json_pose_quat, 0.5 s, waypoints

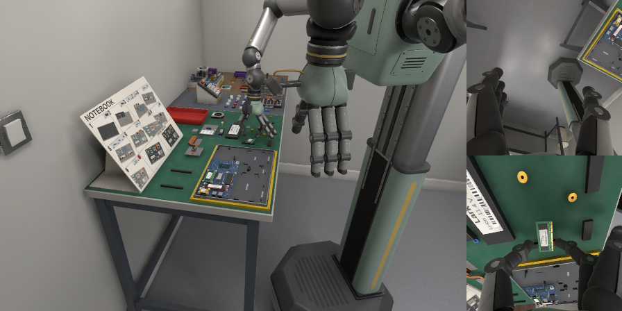R 350 -309 39, 7 15 -99, -88 48 1, 34, tips 0 -27 145, 23 102 130, 0 25 146, -23 98 134. L 396 361 359, 0 0 -100, 1 -100 0, 126, tips 0 76 145, 23 -74 147, 0 -74 147, -23 -74 147. Base. Camera 615 798 620, -14 -84 -52, -99 17 0
{"right": {"position": [0.350, -0.309, 0.039], "rotation": [0.069, -0.510, 0.856, 0.044], "gripper": 0.034, "thumb": [0.000, -0.027, 0.145], "index": [0.023, 0.102, 0.130], "middle": [0.000, 0.025, 0.146], "ring": [-0.023, 0.098, 0.134]}, "left": {"position": [0.396, 0.361, 0.359], "rotation": [0.002, -1.000, -0.004, 0.000], "gripper": 0.126, "thumb": [0.000, 0.076, 0.145], "index": [0.023, -0.074, 0.147], "middle": [0.000, -0.074, 0.147], "ring": [-0.023, -0.074, 0.147]}, "base": [0.000, 0.000, 0.000]}

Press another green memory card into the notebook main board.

{"right": {"position": [0.351, -0.307, 0.038], "thumb": [0.000, -0.028, 0.145], "index": [0.023, 0.102, 0.129], "ring": [-0.023, 0.102, 0.129]}, "left": {"rotation": [0.001, -1.000, -0.004, 0.000]}}
